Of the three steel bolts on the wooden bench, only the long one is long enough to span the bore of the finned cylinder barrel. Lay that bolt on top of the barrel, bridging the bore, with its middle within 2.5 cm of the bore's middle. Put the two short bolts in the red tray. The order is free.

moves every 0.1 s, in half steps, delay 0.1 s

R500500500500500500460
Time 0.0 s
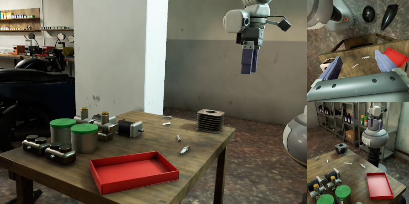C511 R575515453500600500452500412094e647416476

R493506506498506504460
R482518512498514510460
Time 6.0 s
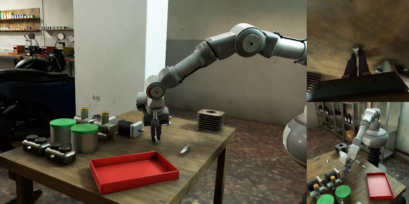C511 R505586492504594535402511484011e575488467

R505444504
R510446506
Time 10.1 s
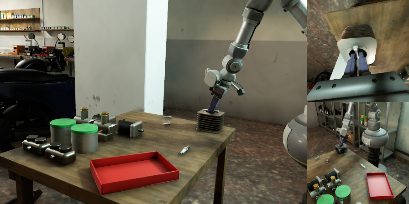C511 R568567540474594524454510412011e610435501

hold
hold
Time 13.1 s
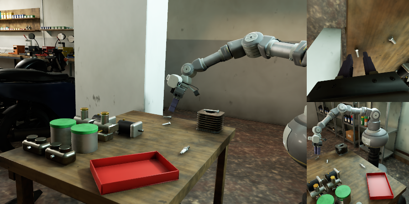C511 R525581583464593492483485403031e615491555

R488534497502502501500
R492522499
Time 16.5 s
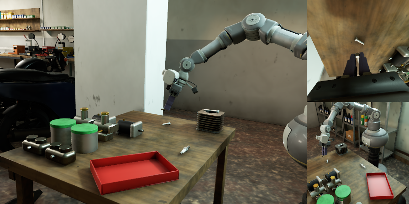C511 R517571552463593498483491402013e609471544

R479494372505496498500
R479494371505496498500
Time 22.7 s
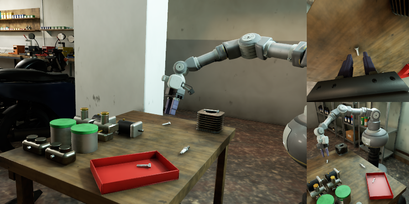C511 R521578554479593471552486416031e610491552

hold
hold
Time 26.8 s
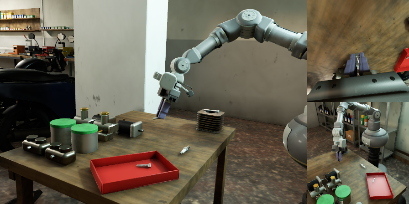C511 R507570507467593486535498406013e596469528

R470496371504518502500e456480391
R470496373503518503500
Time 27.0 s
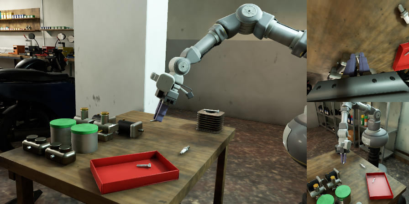C511 R505570495466593489529499404013e592466518

R470498371501518503500
R469500371499518502500
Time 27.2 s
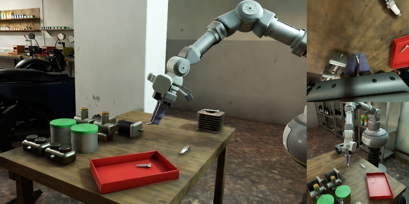C511 R502569484465593492524500403013e588464508

R469502369497518501500
R471506369496518500500
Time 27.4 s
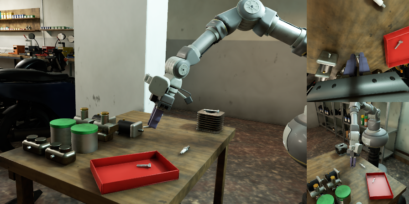C511 R499569472464593494518500402013e585465498

R471510369494516500500
R470514371493516501500
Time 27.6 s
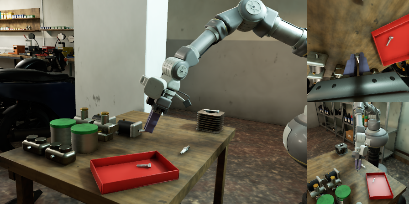C511 R496570460464593494513499401013e582467489

R470520371491516501500
R472528374491516501500
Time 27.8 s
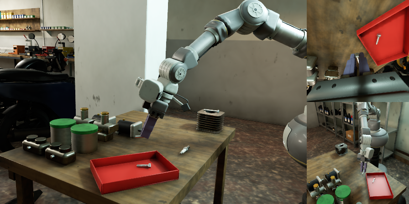C511 R494571449464593494508497400013e580470480

R473538385489514500500
R477546402489514500500
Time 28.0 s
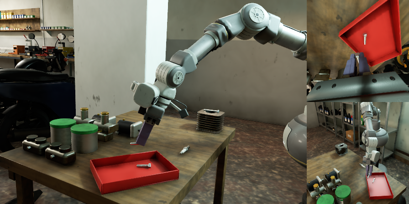C511 R491573437464593494502494400013e578476472

R484552429489512500500
R490552451489512500500
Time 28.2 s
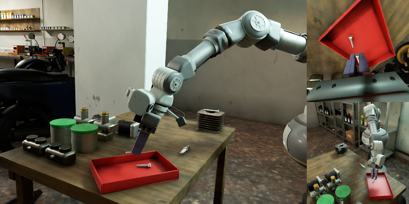C511 R489579426465593492497490401013e576486463

R493544474491508501500
R496532488
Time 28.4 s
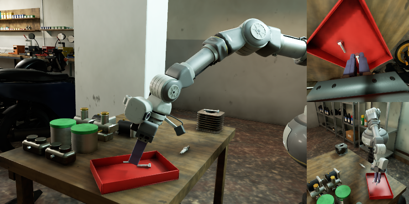C511 R488582422465593491494488401013e576489462

R499518497497502501500
R500508500500502500518
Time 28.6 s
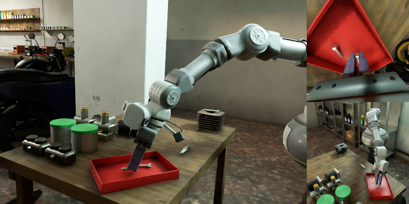C511 R488586421464593489492486401013e576492461

R502504501
R502502501500500500500
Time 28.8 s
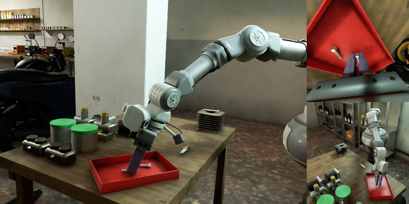C511 R488587421464593489492485401013e575493461

hold
hold
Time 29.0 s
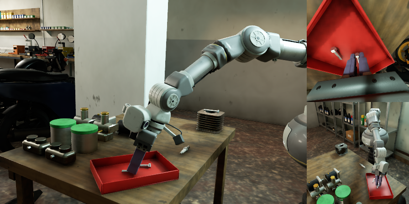C511 R488587420464593490492486401013e575493461

hold
hold
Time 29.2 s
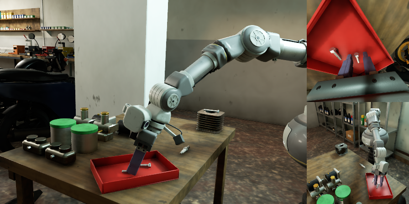C511 R488587421464593489492485401031e575493461

hold
R500486500e498496510
R500470500e502482512
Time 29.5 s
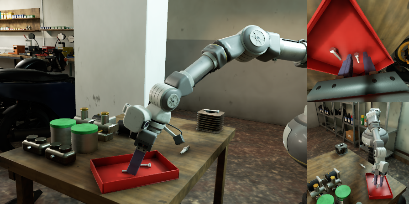C511 R488587421464593489492485401031e575493461

R504444502
R510426502500500500540
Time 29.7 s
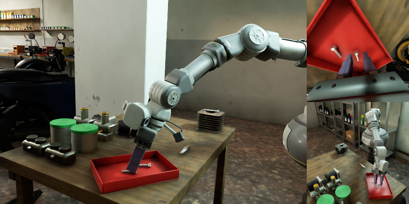C511 R488584421464593489492486401031e575492462

R523408507500500500540
R536398513500500500540
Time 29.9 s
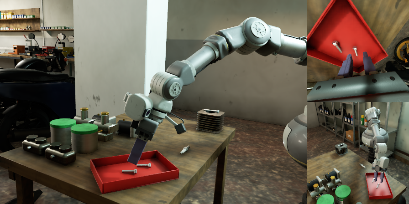C511 R489577421464593489492485401031e576487463

R545404516501500498540
R550420516501500498540
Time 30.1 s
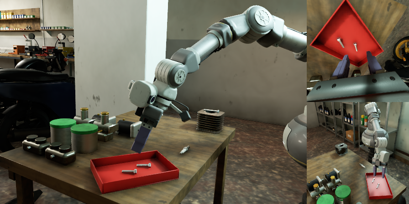C511 R492568422463592489492485401061e578478465

R542442513499500497524
R532460511
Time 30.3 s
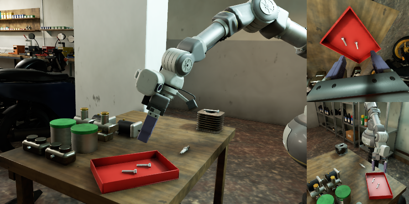C511 R497560424463592489492485401090e583466468

R519478508
R508490501501500498500
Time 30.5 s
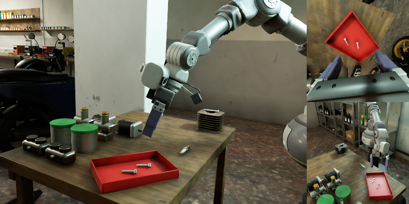C511 R499558424464592489492485402094e584464469

hold
R500498500
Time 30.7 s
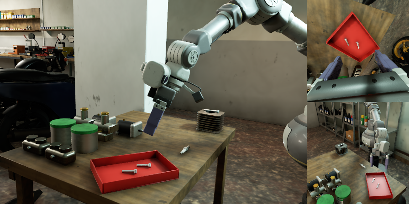C511 R499557424464593489492485401094e585462469

hold
hold
